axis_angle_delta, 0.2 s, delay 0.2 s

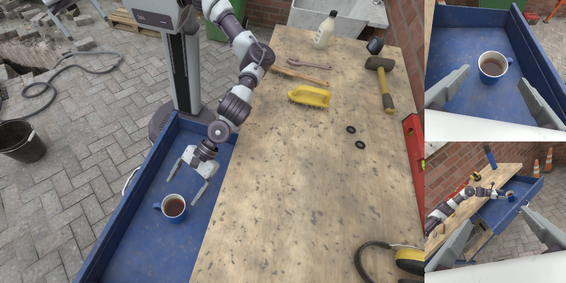R 462 -6 1197, 42 79 -46, 82 -54 -19, 104. L 721 373 870, 70 -30 -65, -40 -92 -1, 104. Camera 939 534 1537, -53 -16 -83, -32 95 2

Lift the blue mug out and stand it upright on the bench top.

right position: 0.0 0.0 0.0
left position: -0.3 0.8 -0.5; rotation: -0.91 -0.21 -0.36 1.0
